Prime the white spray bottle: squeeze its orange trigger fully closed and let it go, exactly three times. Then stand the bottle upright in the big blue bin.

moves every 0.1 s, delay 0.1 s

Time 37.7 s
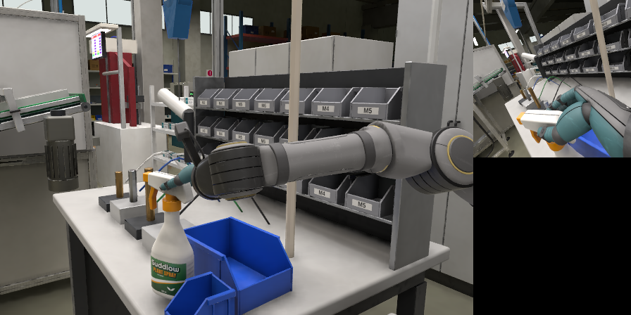C509 R473535411418538542546500589019t512521605i518552605m503553606e576522387

hold
hold
hold
hold
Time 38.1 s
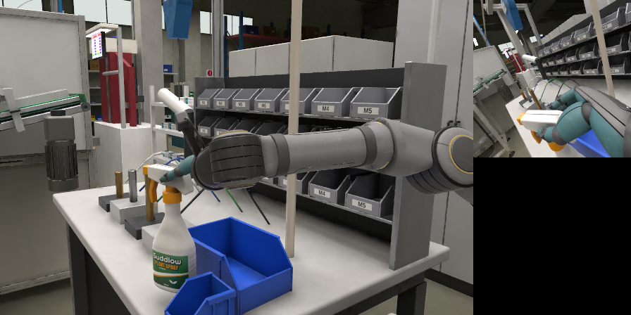C509 R473533411418538542546500589019t512521605i518552605m503553606e576522386

R502484500
R504469501500501501500
R508453504500502501500
R512447507
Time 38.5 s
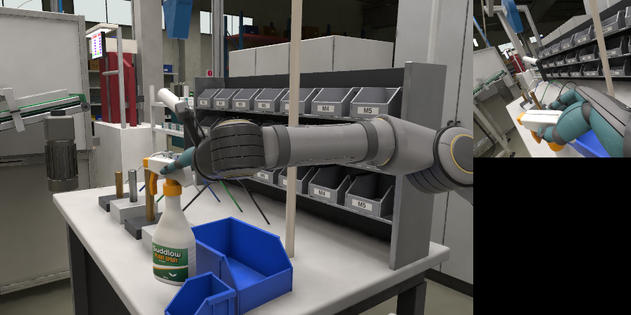C509 R473529411418538543546500589019t512521605i518552605m503553606e577522386

R517449512500503500500
R522455516500503500500
R530466523500504500500
R537478529500504500500
